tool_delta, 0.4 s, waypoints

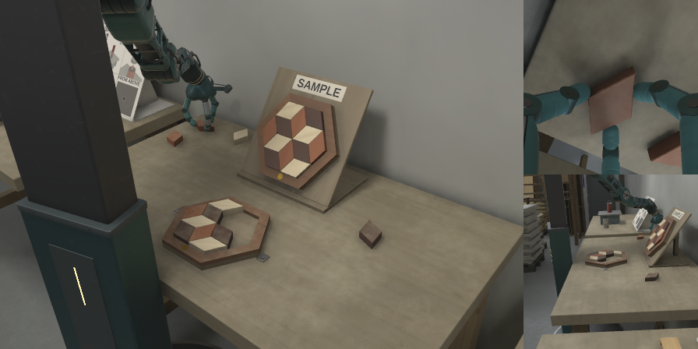R -220 723 1568, 0 100 0, -61 0 -79, 50, tips 0 -33 152, 29 17 152, -29 17 152. Base. Camera 747, -2 51 86, 100 4 0

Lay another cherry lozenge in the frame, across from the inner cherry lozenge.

R503503475500500502483t500510497i489494496m511493496 B500500500
